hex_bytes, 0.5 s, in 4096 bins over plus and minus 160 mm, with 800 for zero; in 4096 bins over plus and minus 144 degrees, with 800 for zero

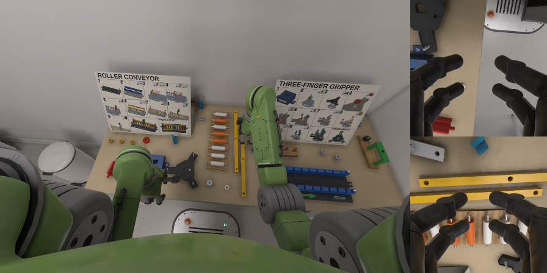R 174 685 364, 0 100 0, -10 0 -99, 23, tips 19 -19 146, 18 19 147, -18 20 147, -18 -19 147. L -164 645 133, 0 100 0, -2 0 -100, 33, tips 18 25 146, 18 -25 147, -18 -25 147, -18 25 147. Base. Camera 805, 0 88 47, 100 0 0

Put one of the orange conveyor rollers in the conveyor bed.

7F87FE800800800800D2D8008008008008008008008008008008008007F77FE802800800800BC78008008008008008008008008008008008008D1CCF801
